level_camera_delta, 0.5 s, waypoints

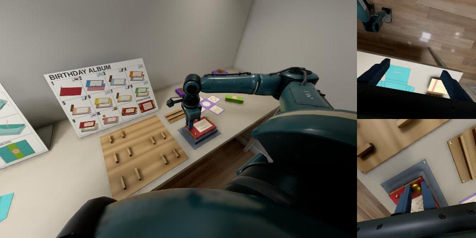R 51 416 390, 0 100 0, -28 0 96, 21. L -553 236 -277, 0 100 0, -84 0 -54, 110. Base. Head -33 44. Camera 472, 0 69 72, 100 0 0

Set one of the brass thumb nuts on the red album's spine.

R500502500500500500510 L500500500 B500500500
